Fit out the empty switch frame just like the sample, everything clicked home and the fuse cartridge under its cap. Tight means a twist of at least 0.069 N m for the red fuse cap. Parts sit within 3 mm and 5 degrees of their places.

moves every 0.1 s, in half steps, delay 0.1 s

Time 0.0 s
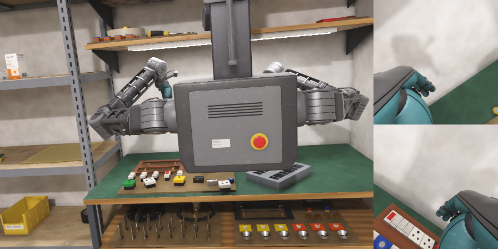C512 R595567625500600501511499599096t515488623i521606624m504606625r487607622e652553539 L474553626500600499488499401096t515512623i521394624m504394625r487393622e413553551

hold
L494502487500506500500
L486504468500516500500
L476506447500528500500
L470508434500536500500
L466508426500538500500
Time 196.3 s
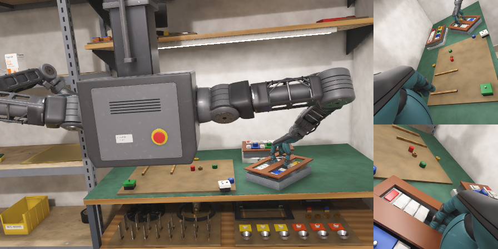C512 R593615571493600498436497577032t516523624i524571626m507570625r490543556e607528477 L379551577499600500408499461096t515512623i521394624m504394625r487393622e326516487

hold
hold
hold
hold
R502506499
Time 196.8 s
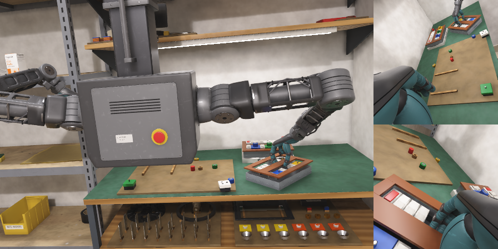C512 R593616571491600498436496577032t516523624i524571626m507570625r490543556e607528477 L379551577499600500408499461096t515512623i521394624m504394625r487393622e326516487

R502514499500500503500
R499522498
R497522500
R500514500
hold
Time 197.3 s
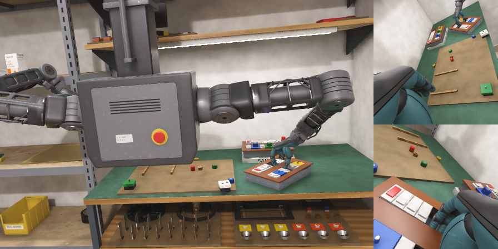C512 R593619571490599498436495577032t516523624i524571626m507570625r490543556e607530478 L379551577499600500408499461096t515512623i521394624m504394625r487393622e326516487

Rt502521494i499490497m499490497
Rt502523494i498489497m499489497
Rt502524493i498488497
R502502499t502526492m499488496
R500500500t502520495i499490498m499490498
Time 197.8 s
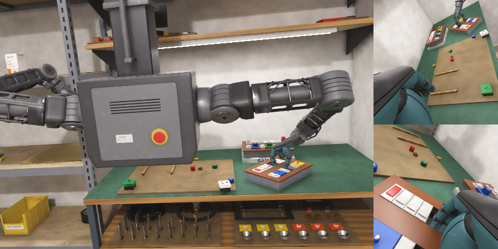C512 R593620571490599498436495577032t516524624i523571625m507571624r490543556e607530478 L379551577499600500408499461096t515512623i521394624m504394625r487393622e326516487

Rt501507499i500497499m500497499
R500500500t500499500i500501500m500501500
Rt500497500i500503500m500503500
Rt500495500i500505500m500505500
Rt500493500i500507500m500507500r500498504
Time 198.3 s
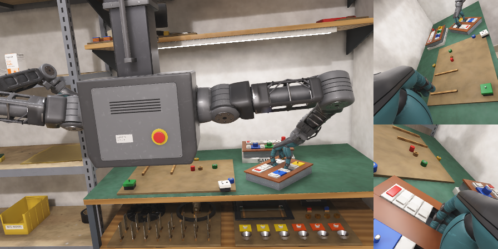C512 R593619571490599497436496577036t516521625i523572625m506572625r490543556e607530478 L379551577499600500408499461096t515512623i521394624m504394625r487393622e326516487

Rt499494500i500504500m500504500r500497506
Rt499497500r500497507
Rt499500500r500499506
Rt500501500
R500494500r500501503
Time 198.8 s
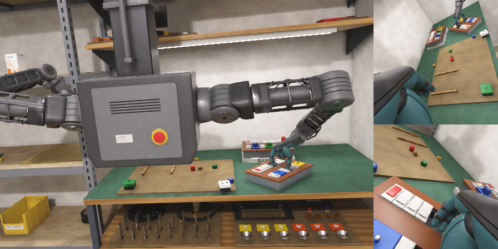C512 R593619571490599497436496577048t515515625i523578625m506578625r490539563e607530478 L379551577499600500408499461096t515512623i521394624m504394625r487393622e326516487

R500476500
R494456500502498499500
R467452499503486497500
R438462495502474496500t500495500i500505500m500505501
R415480496502466496500
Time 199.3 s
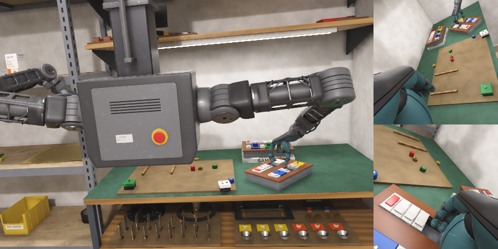C512 R591612571491600498433496574047t515516625i523578625m506578625r490540566e607527476 L379551577499600500408499461096t515512623i521394624m504394625r487393622e326516487

R408492497505464496500
R405498497506462498500m500502500
R405498494505462496500
R405498494506462498500
R405498494506462498500
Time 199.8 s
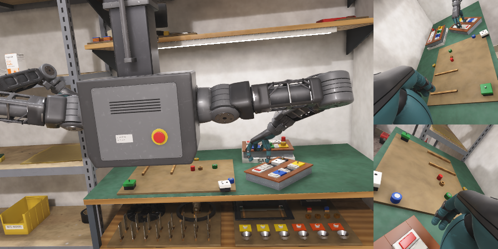C512 R567609570496600500413497549057t515511625i523583625m506583626r490540566e607530479 L379551577499600500408499461096t515512623i521394624m504394625r487393622e326516487

R405498494506462498500
R407498495506464498500
R407498495507464499500
R407498495507462499500
R405498494507462499500
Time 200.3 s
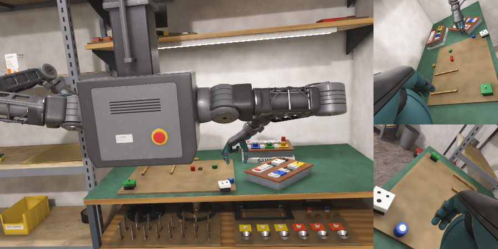C512 R543609569498600505401497516057t515511625i523583625m506583626r490540566e608539489 L379551577499600500408499461096t515512623i521394624m504394625r487393622e326516487

R407498495508462501500
R408496494507462502500
R408496494507462502500e476548573
R407498495507462502500e470546578
R408498494507462502500
